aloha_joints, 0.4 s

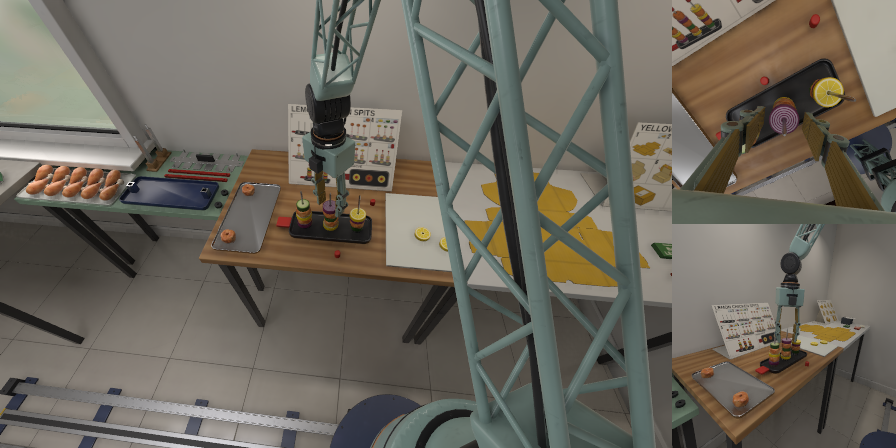R joints -26 39 114 0 27 62, 663 301 133, 0 0 -100, -59 -81 0, 68. Torso joints 163. Camera 55 218 786, 62 7 -78, 11 -99 0
[-0.446, 0.680, 1.982, -0.007, 0.478, 1.081, 0.39, 0.163]

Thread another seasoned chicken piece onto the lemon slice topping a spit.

[-0.449, 0.619, 1.965, -0.007, 0.556, 1.084, 0.37, 0.163]
